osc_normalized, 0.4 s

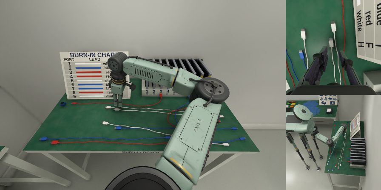R 683 136 877, 2 13 -99, 99 -16 0, 33. Base. Head 0 43. Camera 239 1 1347, 73 0 -69, 0 -100 0

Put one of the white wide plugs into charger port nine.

[-0.007, 0.058, -0.147, -0.007, 0.002, 0.035, 0.45, 0.000, 0.000, 0.000, 0.000, 0.000]
